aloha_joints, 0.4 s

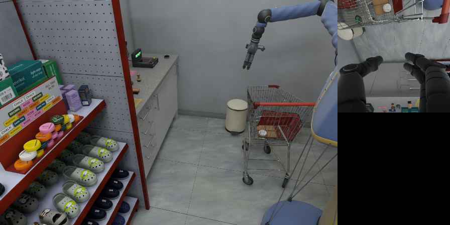R joints 133 67 -129 119 -76 8 38, 662 -473 1142, 17 3 -98, -18 98 0, 56, tips 0 -40 176, 15 38 178, -15 38 178. Torso joints 773. Base. Camera 252 1267 1803, 47 -71 -53, -85 -53 -5
[2.325, 1.173, -2.249, 2.075, -1.332, 0.133, 0.666, 0.37, 0.000, -0.040, 0.176, 0.015, 0.038, 0.178, -0.015, 0.038, 0.178, 0.773, 0.000, 0.000, 0.000]

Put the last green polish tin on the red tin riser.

[2.324, 1.170, -2.250, 2.073, -1.332, 0.134, 0.666, 0.37, 0.000, -0.040, 0.176, 0.015, 0.038, 0.178, -0.015, 0.038, 0.178, 0.773, -0.014, -0.017, -0.032]
